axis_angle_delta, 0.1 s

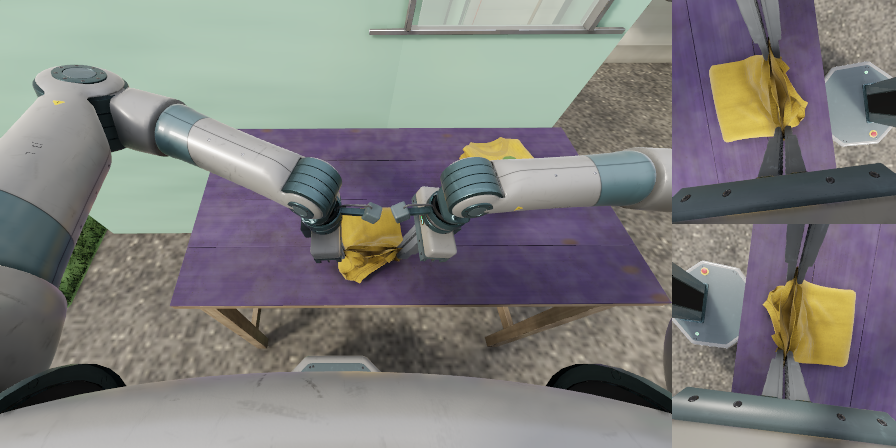R 410 -152 75, 9 16 -98, 100 0 10, 5. L 409 -7 76, 10 -16 -98, -100 0 -10, 5. Base. Head 0 58. Camera 125 -1 651, 53 0 -85, 0 -100 0

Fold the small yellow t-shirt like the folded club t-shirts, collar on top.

right position: 0.8 0.0 1.8; rotation: 0.07 -1.00 -0.03 0.4; gripper: 0.0
left position: 0.9 0.0 1.7; rotation: 0.06 -0.98 -0.16 0.3; gripper: 0.0
base: 0.0 0.0 0.0
